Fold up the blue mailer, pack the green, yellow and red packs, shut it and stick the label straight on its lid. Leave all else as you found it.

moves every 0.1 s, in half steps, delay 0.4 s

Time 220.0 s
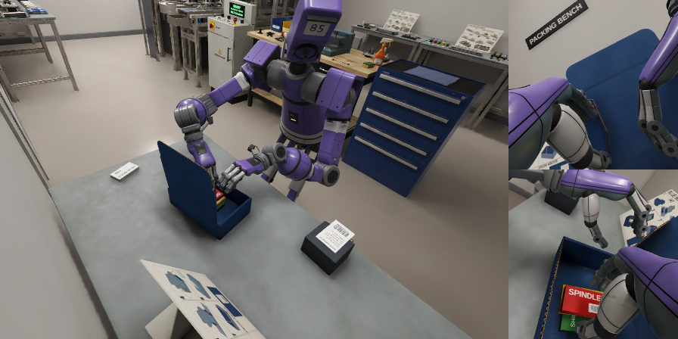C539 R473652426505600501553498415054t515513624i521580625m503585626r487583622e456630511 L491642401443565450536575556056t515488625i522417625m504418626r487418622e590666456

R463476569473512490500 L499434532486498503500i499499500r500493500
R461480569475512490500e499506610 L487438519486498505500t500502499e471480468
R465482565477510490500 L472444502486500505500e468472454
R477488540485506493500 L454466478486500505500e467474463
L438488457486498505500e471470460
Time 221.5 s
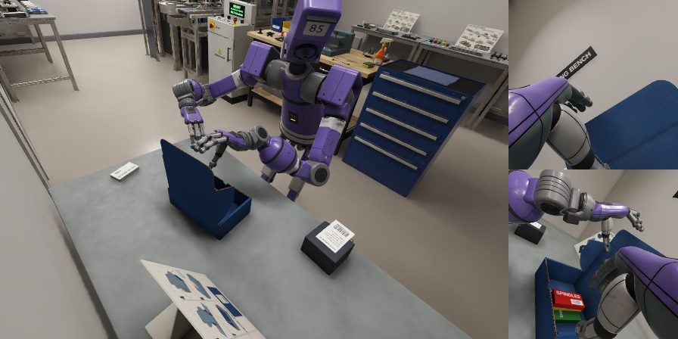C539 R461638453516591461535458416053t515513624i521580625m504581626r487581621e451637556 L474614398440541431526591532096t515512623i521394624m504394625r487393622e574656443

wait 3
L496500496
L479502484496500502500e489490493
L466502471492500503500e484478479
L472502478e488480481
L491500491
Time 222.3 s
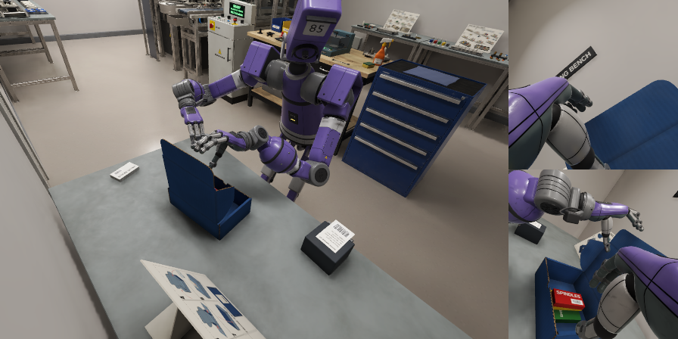C539 R461638453516591461535458416053t515513624i521580625m504581626r487581621e451637556 L474614398440541431526591532096t515512623i521394624m504394625r487393622e574656443

hold
hold
hold
hold
hold
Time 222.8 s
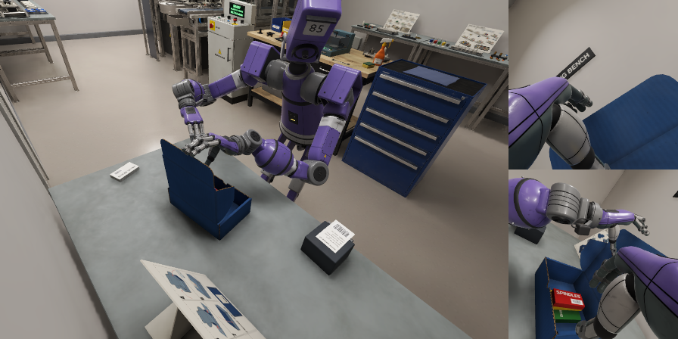C539 R461638453516591461535458416053t515513624i521580625m504581626r487581621e451637556 L468614394440538430525593529096t515512623i521394624m504394625r487393622e571652439

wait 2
Rt500497500i500502500m500502499r500502500 L498528498500500502500
Rt500492500i500508500m500507499r500508500 L500554502
Rm500507500 L521548530e530530528
Rr500505500 L545530559e546532526
L553536566i501507503e553536534
L547546556502500496500i501510504e551534536
L538552545513498487500i500513505e540522525
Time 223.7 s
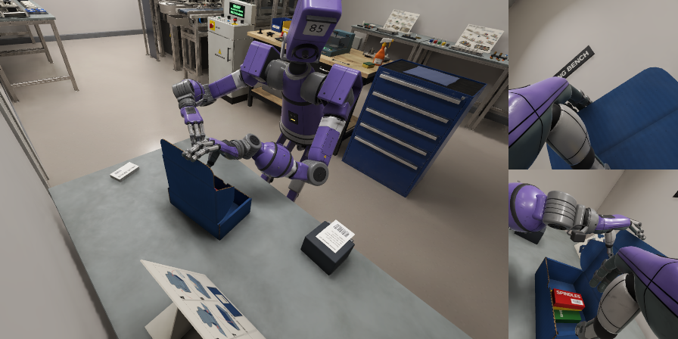C539 R461638453516591461535458416058t515510624i521583625m504583625r487584622e451637556 L468619394439537430524593529096t515512623i521393624m504394625r487393622e572655442

L529556536526498478500i500517507r500505501
L520562524532500471500i500520508m500502501r500507502
R498502496 L511558513532500469500i500521508r500507502
L504546506532500471500i499515504m500503501r500502501
R498494496 L498538498532500471500i499511503r500499500
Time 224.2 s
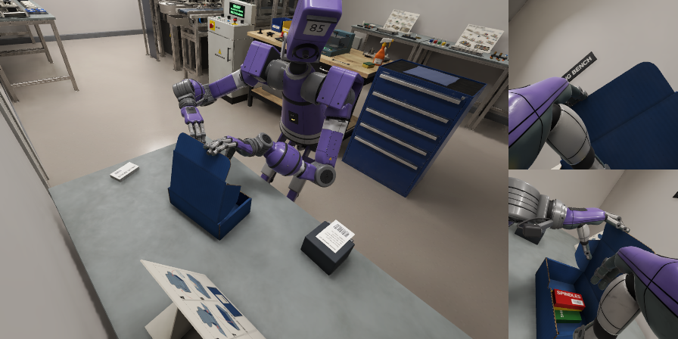C539 R461638453516591461535458416068t515505624i521588625m504588625r487589622e451637556 L481625410440539430525592530096t515512623i522383619m504392624r488388620e584663450

R482468475500506502500 L489528483530500472500i499508502m499500500
R464438455498512504500 L484516477528502474500i500505501e459472467
R457426443498514506500 L501484492519510482500i500501500m500503500e479470462
R455422443501516508500 L521448508509518491500i500496499m500504501
R457420445501516508500 L522434500506522496500i500491498m501504501
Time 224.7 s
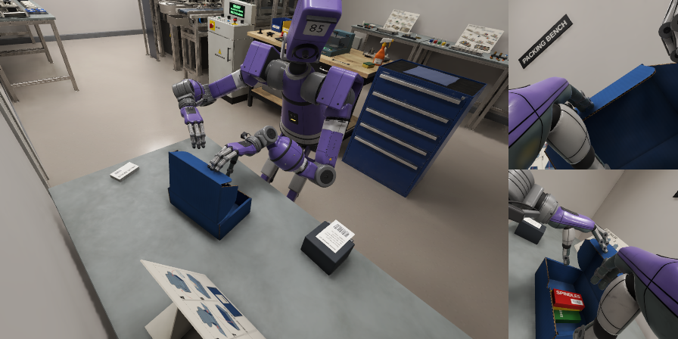C539 R461637453516591461535458416068t515505624i521588625m504588625r487589622e451636556 L484639415452569445544573553096t515512623i521400626m504394626r488395622e583662450

R457422443498514506500 L512438479504520496500i500491497m500501500
R456436433498514506500 L503442468504518496500i500493497
R460456423499516508500 L503446464504520496500t500491502i500498499m500502500r500502500
R469486416498512506500 L511452459502524494500t500486501m500508500r500508500
R477510420498508504500 L518460452497528490500t500484501m500512500r500511500
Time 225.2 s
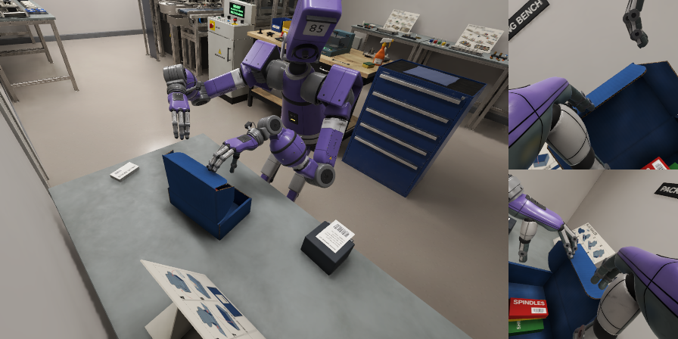C539 R450618439506591460526460412068t515505624i521588625m504588625r487589622e446627538 L486633414458582461560557556096t515512623i521400626m504394625r488394622e579655440

R488514449 L520464452497530490500t500494500i500497499m500512500r500511500
L520464452497530490500t500498500i500497499m500505500r500505500
L520466452497530490500t500493500i500502500m500500501r500502500
R500502502 L516468451499532488500t500497500i500499500m500502500r500501500
L502476446499532488500i500503499m500505500r500504500
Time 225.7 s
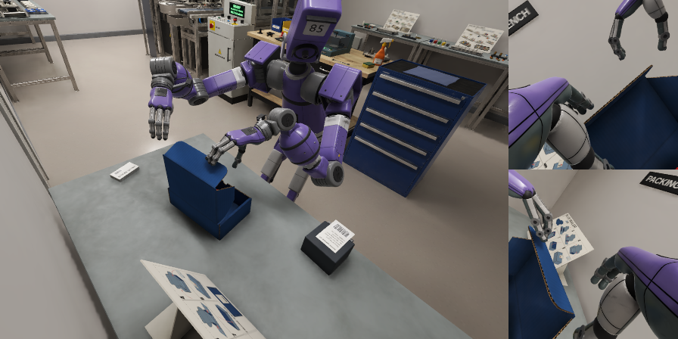C539 R440610418498591460518461410068t515505624i521588625m504588625r487589622e447617518 L489619403457585471574552543083t515499624i521399626m504402625r488401622e582643427

L485484443497530490500i500505498r500504500
L468494446497524492500i500508499r500504500
L460500453498516494500t500498500i501500500
L474504472t500501500i500504500
L491502491500502500500t500501500i500504500
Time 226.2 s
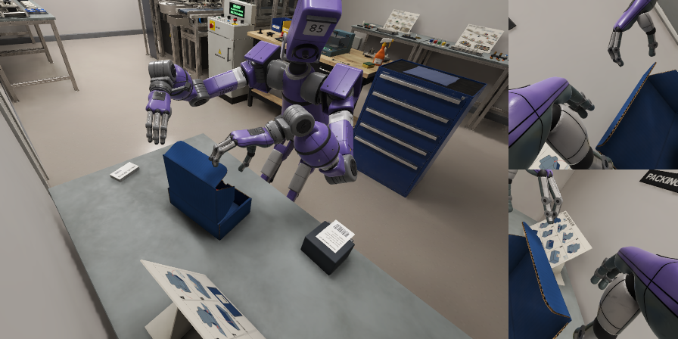C539 R440610416497591459518460410068t515505624i521588625m504588625r487589622e448617517 L493611390459589481588544518073t515494624i521402626m504409625r488408622e586629418

Lt500501500
hold
R498506500 L500508500
R496534502500502500500 L504534496500498498500
R494562502500504500500 L505562492500496498500
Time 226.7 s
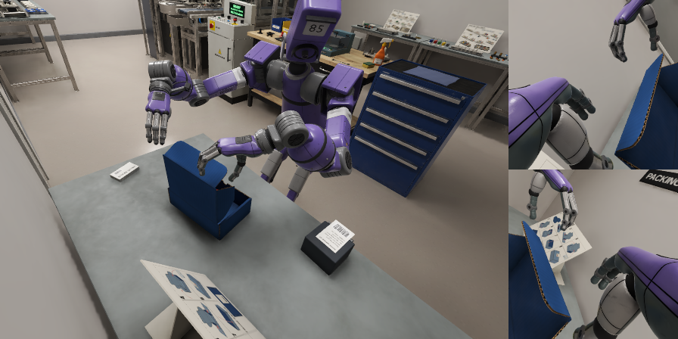C539 R440611416497591459518460410068t515505624i521588625m504588625r487589622e448617517 L486611381461591486591540505068t515494624i521410625m504412625r488411622e578621416

R494576502502504502500 L505576492500496498500
R494576502502504502500 L504576494500496498500
R496570502502504500500 L502570498500496498500
R498558500502504500500 L500558500500494498500
R504530496502510500500 L494532504502488498500
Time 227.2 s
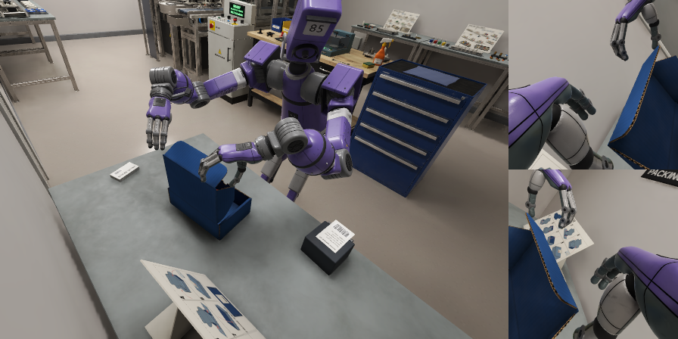C539 R439617417496591459517460410068t515505624i521588625m504588625r487589622e448621519 L487617380462591486592539507068t515494624i521412625m504412625r488412622e580625417

R511512493504518498500 L491510509504482498500
R515500491504522498500 L489500511504480498500
R515498489504520498500 L487498511502480496500
R521498482504512500500 L479500516502486496500
R525500482 L475500518502498498500
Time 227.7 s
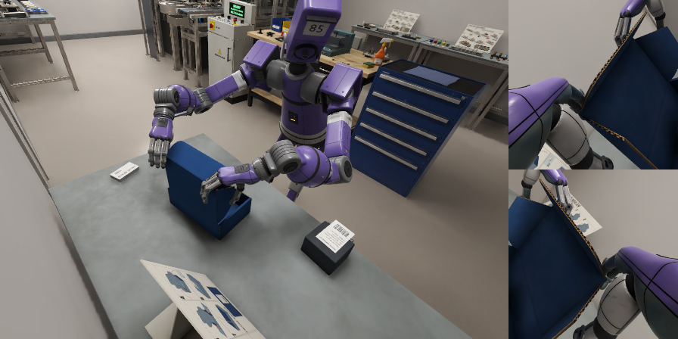C539 R439633417494592461512462408068t515505624i521588625m504588625r487589622e451629523 L487634379464592484592538513068t515494624i521412625m504412625r488412622e583633421

R524504496494492500500 L490502523498510506500
R523506514486482501500 L508506525495518514500
R522506526482478501500 L520508526493520519500
R522508526480478500500t501501501 L520508528493522519500
R520510524480478500500 L520508526495524518500
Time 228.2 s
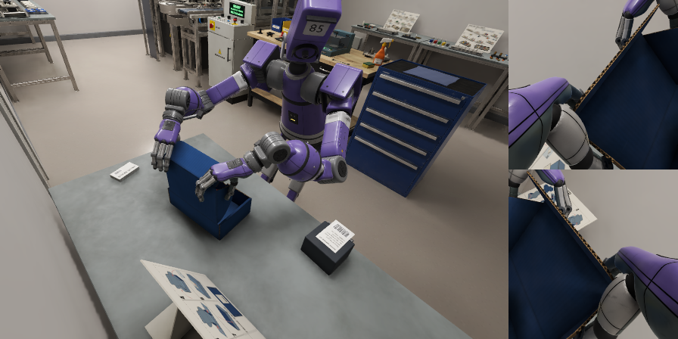C539 R443633413490593465499465406069t515505624i521588625m504588625r487589622e453630519 L483634383469593482590535525068t515495624i521412625m504412625r488412622e579634422

R520510524482478501500t501502501 L520510524495522518500
R518512527482478499500t501502500i500499501 L520512522497520518500t502499501
R518516527482480497500t501500500i500497501r500498500 L522516522499518516500
R516518525482484497500t500505500i500494500m500498500r500493500 L522518520499516516500
R514520523484484497500t500510500i500491500m500496500 L520518518499516516500t501499500i501501500
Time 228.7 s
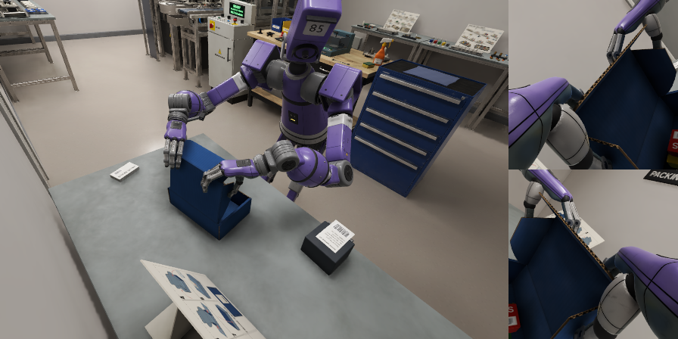C539 R450635418497586450516451414069t515504625i521589625m504588625r487589622e453636529 L486635390452586484587549506068t514495624i521412625m504412625r488412622e588641425

R512522523486482497500t501514500i500491500m500496500r500496500 L519520516499518516500t500497500i500503500m500502500r500504500
R510522521488480497500t501507500i500496500m500498500 L517520513499520512500t500490500i500506500m500504500r500505500
R508522519490478497500t500505500i501494500m500496500r500495500 L517522513501520512500t500483499i500510500m500506499r500505500
R508522519490478497500t499501500m500495500r500493500 L517522513501522512500t500490499i500505500m500503499
R507522515492478497500t499499500m500496500 L513522511501522508500i500506500m500505500r500505500
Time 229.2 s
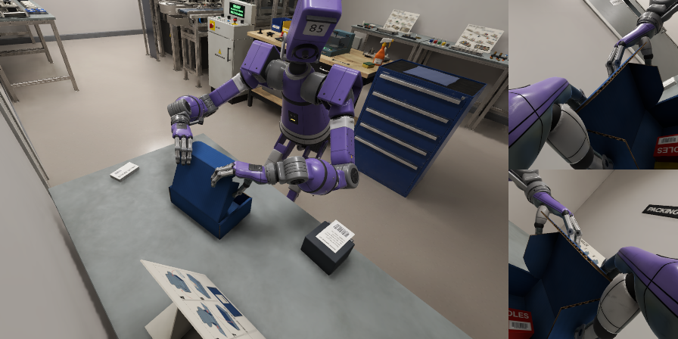C539 R454638425508577436529437428063t515508625i520585625m504586625r487583622e455642539 L491639396437577492578562491068t515495625i521412625m504412625r488412622e597647430

R507522513494478498500r500496500 L511520511500522506500i500506499m500505500r500508500
R505520514494478498500 L511520509500522506500t500501500i500505500
R505520514496480496500i500497500 L511520507500520504500m500503500r500506500
R499516512508484495500t500500499i500498500 L512516501505516494500
R493514513518488495500t500499500 L514514497511512483500
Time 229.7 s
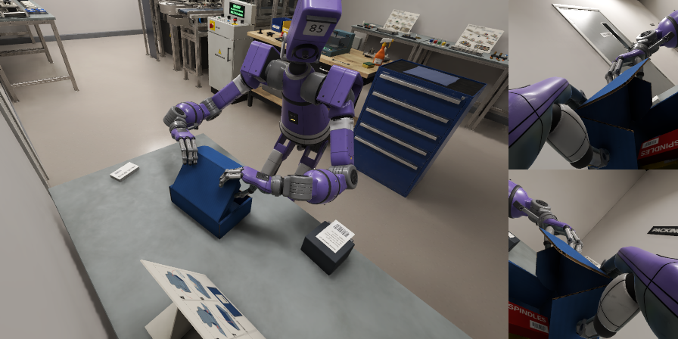C539 R457644430523570432539429441052t515514625i521581626m504580625r487576622e459647541 L495644400428570505567571477051t515484624i521418626m504418625r488418622e598651434

R491512513524490494500 L516512495512510479500t500499500r500502500
R491514517526492496500 L518514495510508477500
R498520522526500504500t501497500i500505500m500506500r500511500 L522520504502500474500
R508526527525508514500t501494500i500510500m500509500r500513500e481482542 L525526514492492471500t500506500i500496499m500493500r500489500
R514528529526512518500i500510500r500512500 L526530520488488471500t500510500i500490499m500489500r500488500
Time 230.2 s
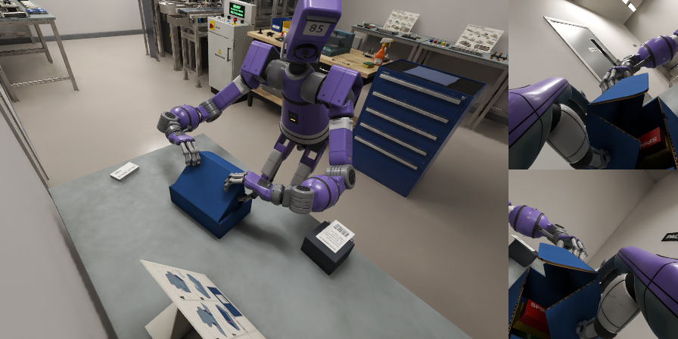C539 R458648433536570438546429446052t514513624i521580626m504580625r487574622e459647538 L499648402432570519564570469048t515485624i521421626m504423625r488427622e596650432

R512522525526514518500i500505500 L521524516488486473500i501490499r500488500
R503496516521510512500m500501500 L515496507492490477500i501493500r500492500
R493462507513506507500i500499500 L510460495497494484500i501496500
R486444505511504507500i500498499 L507442487497496488500t500501500i500500501
R487442507508506505500t500495500i500502499m500505500r500505500 L501442486493496491500i500503500
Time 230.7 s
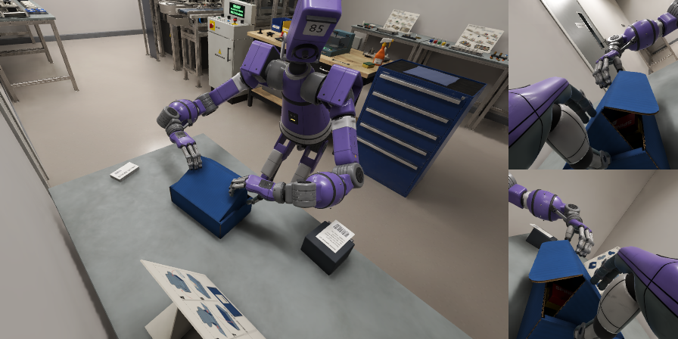C539 R458655440530585456548447430066t515507625i521589626m504587625r487586622e454642544 L505655404450585518580553471058t515489624i520415625m504417625r488420622e602646430

R495440510504508502500t500490500i501509500m500510500r500511500 L470438480485504491500i500504500
R503442512498512500500t500485499i501516499m500515500r500512500 L436440475475510492500i500503500
R505440512494514498500t500487498i501515498m500513500r500511500 L412460475469514492500
R509440511494514498500i500507498r500508500 L404486480469514494500
R516442505496514498500i500499500r500506500 L405510486469512494500
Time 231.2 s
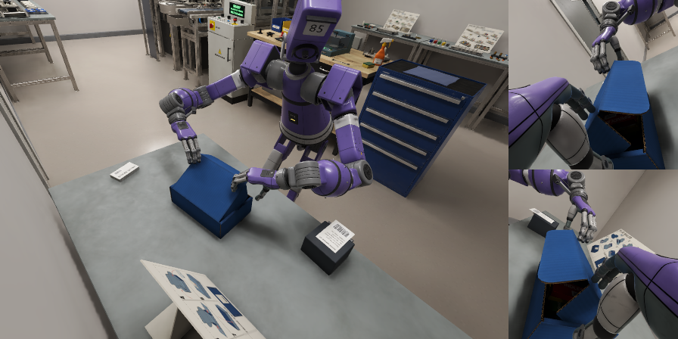C539 R456646443519592466546461420071t515505625i521591625m504589625r487589622e449634545 L508646403463593509589538475069t515495624i521409625m504412625r488412622e604639424

R524446496496516498500 L403524490467512495500
R533458483494516498500 L401530490467514495500
R538472475494514498500 L405530492469514494500
R544480468494514496500 L409530493469512494500
R543484464494514496500i500504499 L417528495472512496500
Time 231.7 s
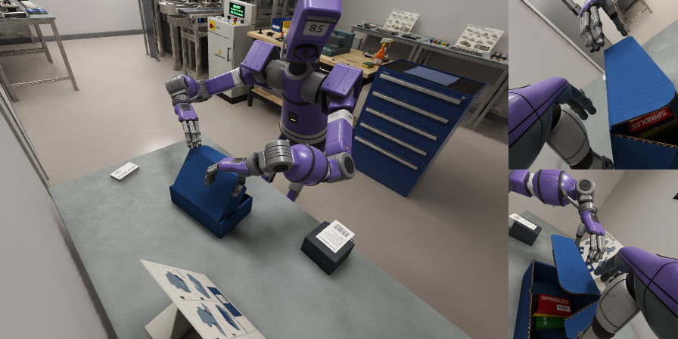C539 R458630446515591462536459416096t515488623i521606624m504606626r487606622e446628550 L487639396470595489587522457068t515495624i521412625m504412625r488412622e580628418

R543486464494514498500 L450516498484508497500
R543486466494514498500 L484506499494502500500
R543484464494516498500
R541486467496514498500
R524492480498508500500
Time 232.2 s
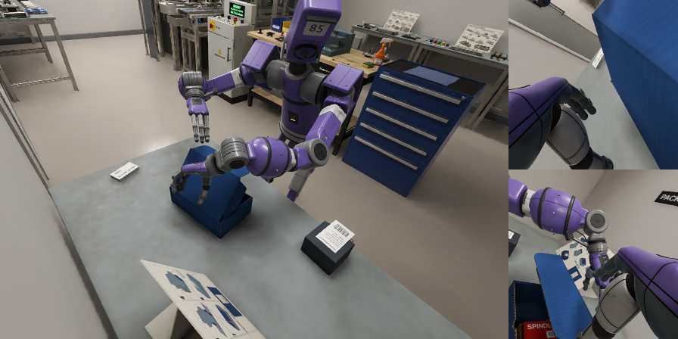C539 R468622439511589455522454414096t515488623i521603625m504606626r487607622e446629544 L462646392474591467582503442068t515495624i521412625m504412625r488412622e556619423

R507496493498504500500
hold
hold
R508514475 L505500508
R514528453 L507500515
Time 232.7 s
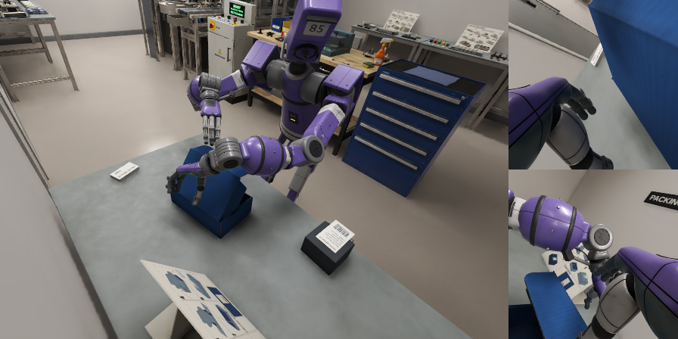C539 R478619431507587451511450414096t515488623i521606624m504606626r487607622e449631532 L460647392473590465581501442068t515495624i521412625m504412625r488412622e554618424

R509534461
R503536486
R507546511
R516558525e509528539 L500504502
R520568524e512530543 L500538500
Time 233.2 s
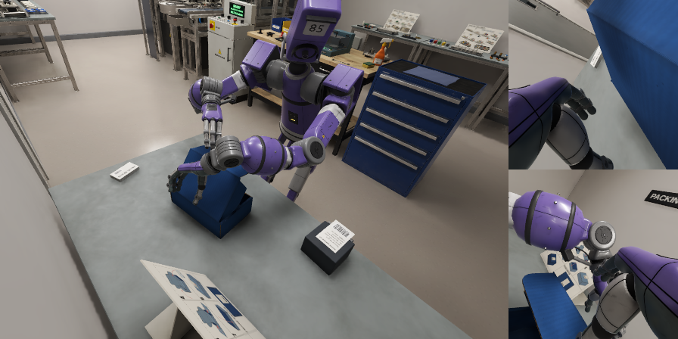C539 R480621426507587450511450414096t515488623i521606624m504606626r487607622e451633528 L461647393473590465581501442068t515495624i521412625m504412625r488412622e556620424

R516568519 L500574500
R509544511 L500592502
Rt499500500 L502584502
L504554506
L507518507
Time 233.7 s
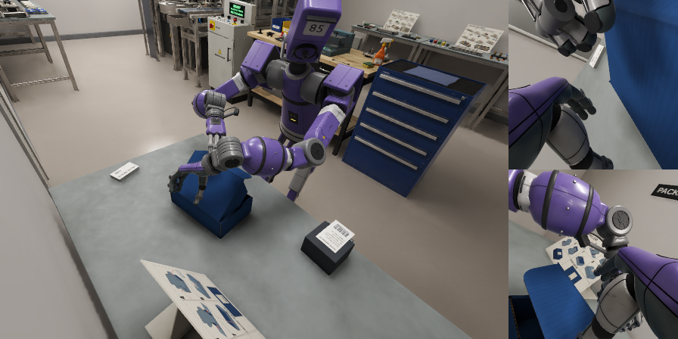C539 R483635428506587450511450414096t516488623i521606624m504606626r487607622e454640535 L461650394473590465581502442068t515495624i521412625m504412625r488412622e556621424

hold
L502500502
L500500502
hold
R500502498t500499499
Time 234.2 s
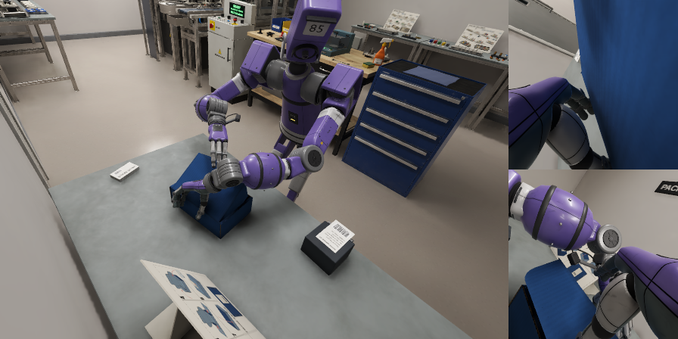C539 R484640429506587450511450414096t515488623i521606624m504606626r487607622e455642538 L462667395473590465581501441068t515495624i521412625m504412625r488412622e558629427

R496514494498500500500 L500500502500502500500
R491524491496502500500t500500499 L498500502500504500500
R489524489494502498500t499501500 L498500502
R487518487492500499500t499503501
R483512485490500501500t499505502
R483512485492500501500t499506502 Li500499500
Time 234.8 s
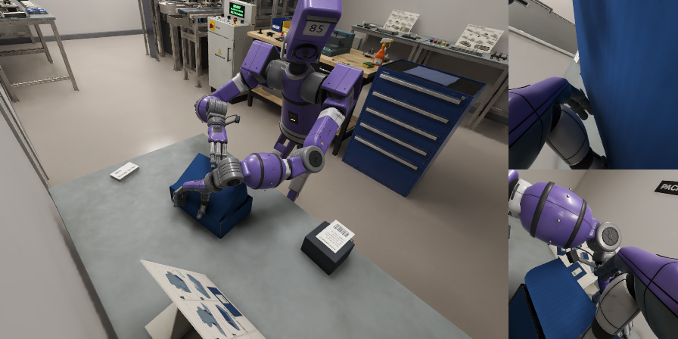C539 R484642428506586450511449415096t515487622i521606624m504606626r487607622e455643538 L462667395473590465581501441068t515495624i521412625m504412625r488412622e558630427

R493516491500496500500t499507502
R504522496508490501500
R506526498514488503500t499504500 Li501498500
R506526498516488503500t498502500
R510528497522486504500
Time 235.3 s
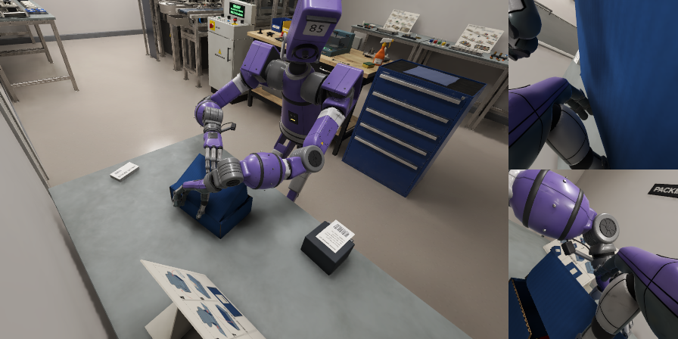C539 R480646425506583445510444418096t516489623i521606624m504606626r487607622e457645539 L462667396473590465580501440067t515495624i520413625m504412625r488412622e558629427

R514528497529482506500
R514524497529480508500t498502500
R516522499527482508500t498498500i500498501r500498500
R516518501527484508500t499502501i501494502m500498500r500494500
R514514503527488508500t499503501
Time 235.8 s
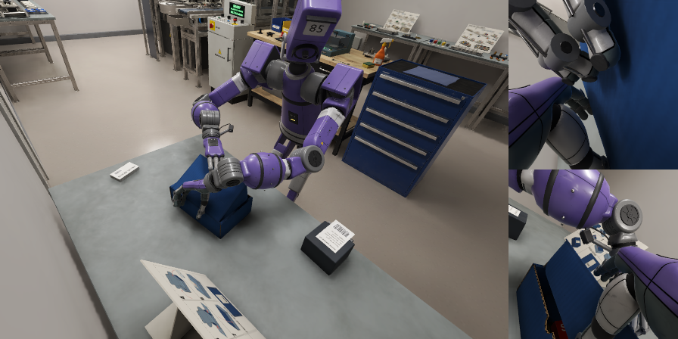C539 R483653425509591461522459411096t516491623i521606624m504606626r487607622e454641535 L462667396473590465580501440068t515495624i521412625m504412625r488412622e558629427

R511512515517498507500t498507501i502494502m500497500r500496500
R508514525506504504500t498510503i502492502m500493500r500494500 Li501499500
R506520524t499502501i501500500m499500500r500506500
R507524515t500492498i501507498m500504500r500507500
R507526507i501510497 L500500500
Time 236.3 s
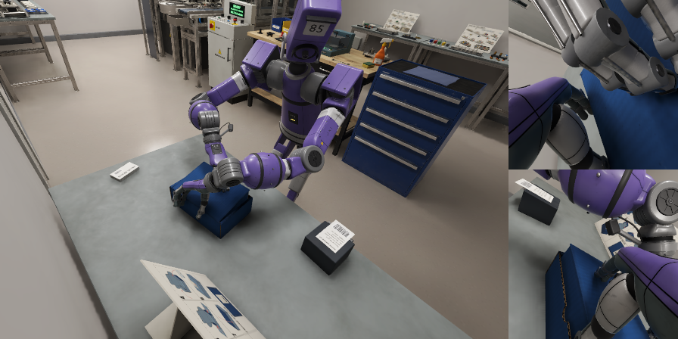C539 R486658426506598484535483408096t517491624i520603625m504604625r487602622e453634525 L462667395473590466580502440068t515495624i521411625m504412625r488412622e558629427

R504524504t500493498i501509497m500503500 Li501500500
R502516502i500503499
R502504504502502500500i500499500 L500498498i500501500
R501472510500510500500m501500501 L493486491
R496440520494516498500 L489468483502500500500
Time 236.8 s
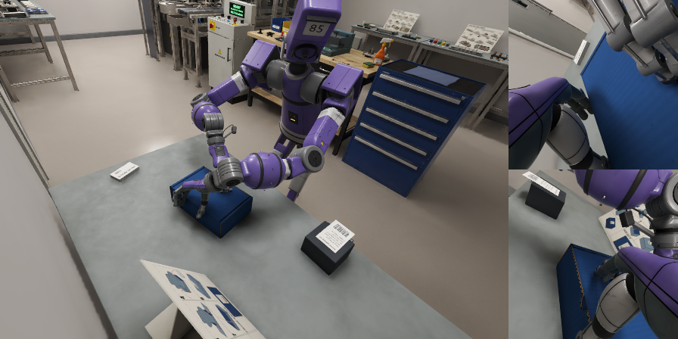C539 R488664431505599485533484407096t515489623i521606624m504606625r487606622e453637528 L462666396473590466580502440068t515495624i521411625m504412625r488412622e558629427

R477432538490520499500m501499500 L500440480510492499500e493460485
R456450552490522499500 L521424482518484499500e514464475
R446462555492520499500 L541424483520482498500
R442466557492520499500 L555430484522482500500
R440468557490522499500 L571450488522480500500
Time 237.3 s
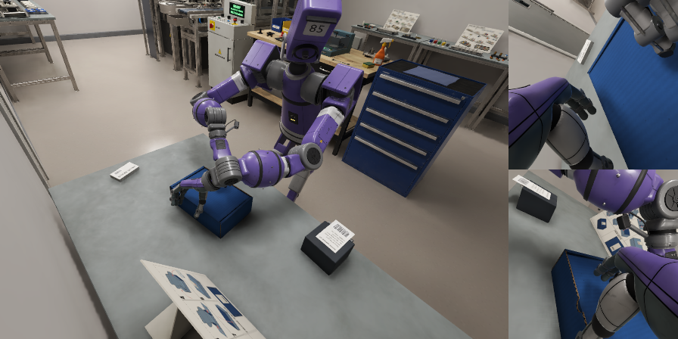C539 R487656434504598480525480405096t515487623i521606624m504607626r487607622e452636531 L461662393473590467581502441068t515495624i522412625m504412625r488412622e556627427

R440468557490522499500 L586468493522480500500
R442470555490520499500e493456583 L592480495522482500500
R446472551492518499500 L594482494524482500500
R466480531494512498500 L596484494524482498500
R489494511 L596486496524482498500
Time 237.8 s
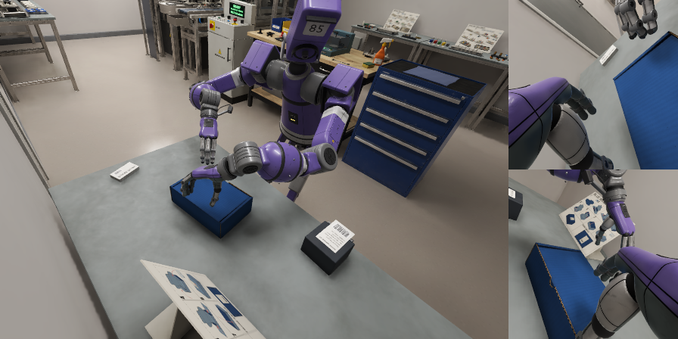C539 R471646449500596470505470405096t515487623i521606624m504606625r487607622e447631551 L475645390478595480590512458068t515495624i522412625m504412625r488412622e565622420

L596486494524480498500
L588486495522482498500
L552490500514490499500
L520496500
hold
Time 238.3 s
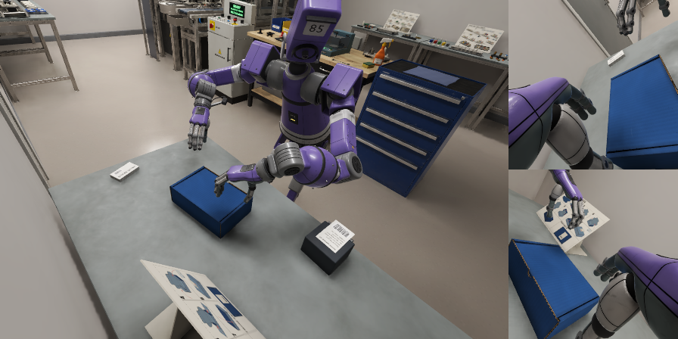C539 R462641457498594465495465406096t515487623i521606624m504606625r487607622e446622567 L501640390480598497595519477068t515495624i522412625m504412625r488412622e588627417

L498502498500500500500
hold
L500500500
Lt500502500i499497500m500505499r500501499
Lt500507501i497491501m500521491r500517496
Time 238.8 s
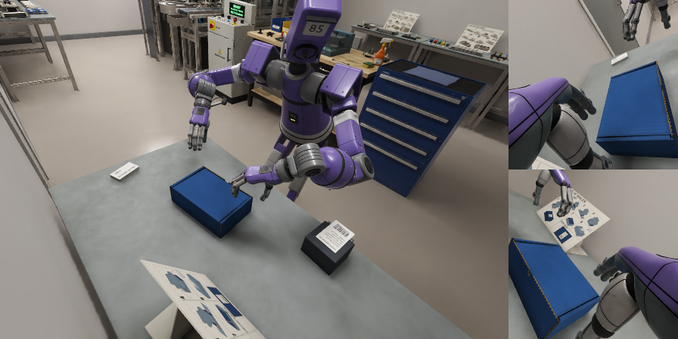C539 R462641457498594465495465406096t515487623i521606624m504606625r487607622e446622567 L510638390480598503597520485068t515495624i522412625m504412625r488412622e598628417

Lt500513500i495489500m501540470r501540479
Lt500513499i495487498m502535459r502545456
Lt500510498m502520462r502528452
hold
Lr501500487
Lm500501497r500500496
